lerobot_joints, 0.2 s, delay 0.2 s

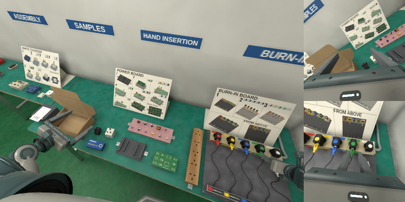R joints 43 73 -93 102 0 -32 -86, 545 -517 80, 65 -5 -76, -7 -100 0, 33. L joints -22 5 51 128 66 -65 113, 404 488 240, 91 -7 -42, -24 -90 -37, 128. Torso joints 945. Base. Camera 129 20 839, 63 18 -75, 27 -96 0
{"right_j1.pos": 42.8, "right_j2.pos": 72.9, "right_j3.pos": -92.6, "right_j4.pos": 101.8, "right_j5.pos": -0.3, "right_j6.pos": -31.6, "right_j7.pos": -85.9, "right_grip.pos": 26, "left_j1.pos": -22.3, "left_j2.pos": 4.8, "left_j3.pos": 51.3, "left_j4.pos": 128.0, "left_j5.pos": 65.7, "left_j6.pos": -64.9, "left_j7.pos": 113.0, "left_grip.pos": 100, "t1.pos": 944.8, "forward.pos": 0.0, "left.pos": 0.0, "turn_left.pos": 0.0}

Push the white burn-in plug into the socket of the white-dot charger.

{"right_j1.pos": 29.3, "right_j2.pos": 78.0, "right_j3.pos": -83.3, "right_j4.pos": 93.0, "right_j5.pos": -23.8, "right_j6.pos": -14.2, "right_j7.pos": -70.3, "right_grip.pos": 26, "left_j1.pos": -22.2, "left_j2.pos": 4.8, "left_j3.pos": 51.2, "left_j4.pos": 127.9, "left_j5.pos": 65.6, "left_j6.pos": -65.0, "left_j7.pos": 113.1, "left_grip.pos": 100, "t1.pos": 944.7, "forward.pos": 0.2, "left.pos": 0.0, "turn_left.pos": 0.0}
